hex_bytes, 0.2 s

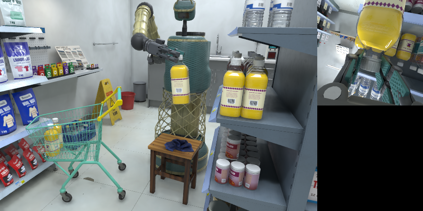R 93 88 1088, 83 26 -49, 51 0 86, 39. Base. Camera 1195, 1 29 96, 100 -2 0

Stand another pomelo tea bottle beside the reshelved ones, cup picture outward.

70485FA187497537D7BB5800800800
